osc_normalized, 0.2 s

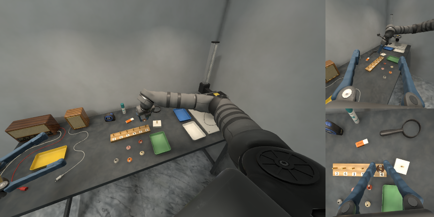R 631 -250 101, 44 -3 -90, -7 -100 0, 25. L 481 149 285, 34 -94 -7, -93 -32 -18, 124. Camera 92 -47 638, 65 -43 -63, -55 -84 0

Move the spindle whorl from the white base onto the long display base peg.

[0.039, 0.222, -0.034, -0.009, 0.002, 0.145, 0.63, 0.000, 0.000, 0.000, 0.000, 0.000, 0.000, -1.00]
